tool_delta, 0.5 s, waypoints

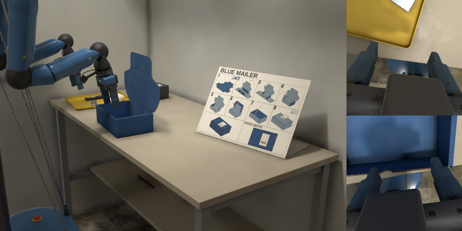R -260 445 1635, 16 98 11, 54 0 -84, 80. L -482 446 1980, 16 98 10, 54 0 -84, 80. Base. Camera 574, 0 29 96, 100 0 0

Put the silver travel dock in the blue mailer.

R499502500500500500500 L500501500500500500500 B513553513
